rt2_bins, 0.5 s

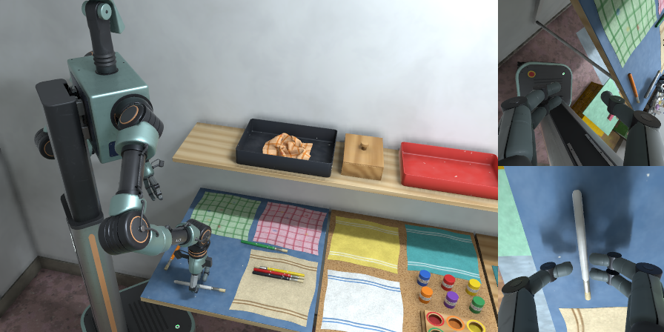R 157 -386 802, 0 0 -100, 70 71 0, 21, tips 0 -20 129, 12 19 131, -12 19 131. L 186 92 834, 14 -54 -83, 1 -84 55, 59, tips 0 39 146, 12 -38 146, -12 -38 146. Base. Camera -216 -1330 1975, 42 71 -56, 87 -49 2

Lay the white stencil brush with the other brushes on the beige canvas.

0 129 128 127 128 128 128 212 128 128 128 128 128 128 128 128 128 128 128 128 128 128 128 135 128 128 128 128 128 128 128 128 128 128 128 128
